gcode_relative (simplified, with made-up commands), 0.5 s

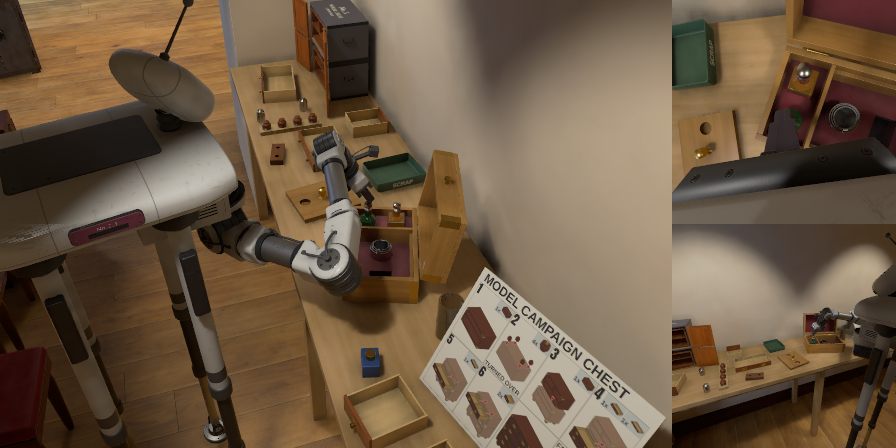R 643 -19 148, 51 -2 -86, -5 -100 0, 0. Base. Camera -56 -1166 1115, 36 70 -62, 88 -48 -3

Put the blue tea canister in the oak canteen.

G91 G1 X-18.1 Y-65.2 Z47.2 A-0.1 B-0.4 C-10.8 S40.0
